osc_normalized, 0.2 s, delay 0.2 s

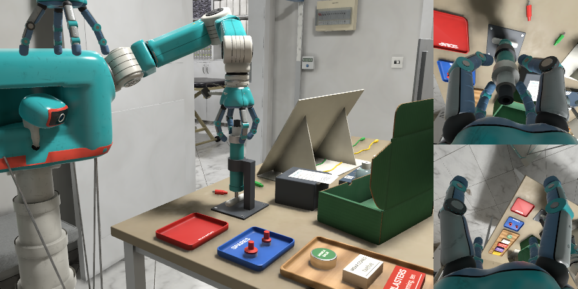R 418 27 410, 0 0 -100, 0 100 0, 126, tips 0 -73 123, 72 0 123, 0 72 123, -72 0 123. L 407 428 193, 0 1 -100, -97 24 0, 53, tips 0 33 123, 33 0 123, 0 -33 123, -33 0 123. Camera 1216 -155 410, -82 53 -23, 54 84 0

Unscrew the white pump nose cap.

[0.000, 0.000, 0.000, 0.000, 0.000, 0.000, -1.00, 0.000, 0.000, 0.000, 0.000, 0.000, 0.000, 0.000, 0.000, 0.000, 0.000, 0.000, 0.000, -0.004, -0.002, 0.001, 0.000, 0.003, 0.026, 0.26, 0.000, -0.035, -0.002, -0.033, 0.000, 0.000, 0.000, 0.033, 0.000, 0.033, 0.000, 0.000]
